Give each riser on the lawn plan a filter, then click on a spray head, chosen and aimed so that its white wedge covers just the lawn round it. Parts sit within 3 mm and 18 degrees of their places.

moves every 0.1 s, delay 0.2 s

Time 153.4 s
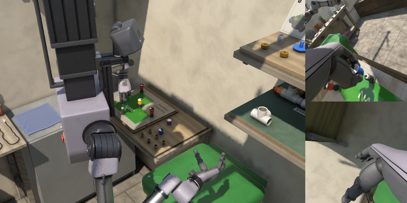C535 R563753520507479597598519497096t515488623i526605624m505606625r484606622l460602603e463785443 L459810706500600500488500599020t515469624i522434625m505435625r488457556l472460551e417744665

L498525500500498500500
L499521500
L500518501501499500500
L501516500
L500513499
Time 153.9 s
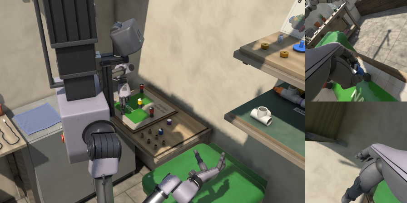C535 R563753520507479597598519497096t515488623i526605624m505606625r484606622l460602603e463785443 L458820706500600500486500599020t515469624i522434625m505435625r488457556l472460551e422750663

L499510499
L499508498
hold
hold
L499510497
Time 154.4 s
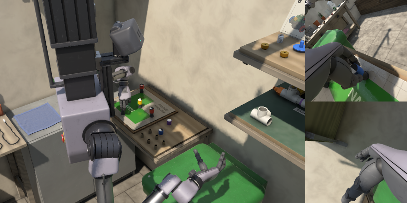C535 R563753520507479597598519497096t515488623i526605624m505606625r484606622l460602603e463785443 L458823706500600500485500599020t515469623i522434625m505435625r488457556l472460551e425752662

L499514496
L498516495t508453471
L498515494
hold
hold
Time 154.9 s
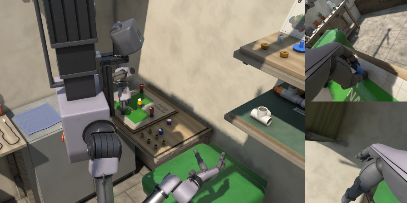C535 R563753521507479597598519497096t515488623i526605624m505606625r484606622l460602603e463785443 L458825706500600500485500599020t514469623i522434625m505434625r488457556l472460551e426753661

L499511495
L499506497
L499503498
L500500500
L500500500
hold
